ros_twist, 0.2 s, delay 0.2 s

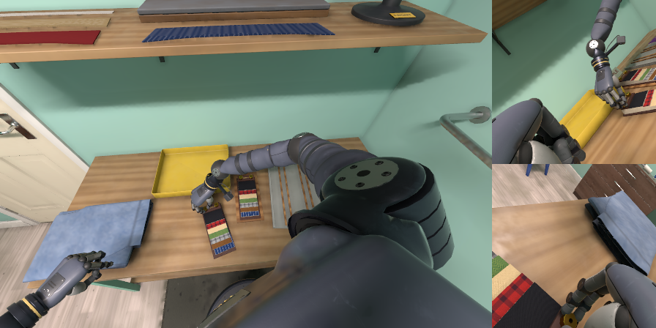R 480 -152 45, 0 0 -100, 23 97 -1, 10, tips 14 33 124, 23 57 125, 6 59 125, -10 40 61, -20 39 56. L 451 176 191, 18 -46 -87, -30 81 -50, 0, tips 21 -44 80, 18 -48 125, 6 -44 75, -10 -40 66, -22 -38 60. Base. Head -42 52. Camera 106 -51 796, 46 -41 -79, -67 -74 0

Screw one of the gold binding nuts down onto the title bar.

right_twist: {linear: {x: -0.004, y: 0.005, z: 0.002}, angular: {x: 0.02, y: 0.03, z: -1.01}}
right_gripper: {position: 0.000}
right_thumb: {thumb_x: 0.000, thumb_y: 0.000, thumb_z: 0.000}
right_index: {index_x: 0.000, index_y: 0.000, index_z: 0.000}
right_middle: {middle_x: 0.000, middle_y: 0.000, middle_z: 0.000}
right_ring: {ring_x: 0.000, ring_y: 0.000, ring_z: 0.000}
right_little: {little_x: 0.000, little_y: 0.003, little_z: -0.005}
left_twist: {linear: {x: 0.000, y: 0.000, z: 0.000}, angular: {x: 0.00, y: 0.00, z: 0.00}}
left_gripper: {position: 0.000}
left_thumb: {thumb_x: 0.000, thumb_y: 0.000, thumb_z: 0.000}
left_index: {index_x: 0.000, index_y: 0.000, index_z: 0.000}
left_middle: {middle_x: 0.000, middle_y: 0.000, middle_z: 0.000}
left_ring: {ring_x: 0.000, ring_y: 0.000, ring_z: 0.000}
left_little: {little_x: 0.000, little_y: 0.000, little_z: 0.000}
cmd_vel: {linear: {x: 0.000, y: 0.000}, angular: {z: 0.00}}
head: {pan: 0.00, tilt: 0.00}
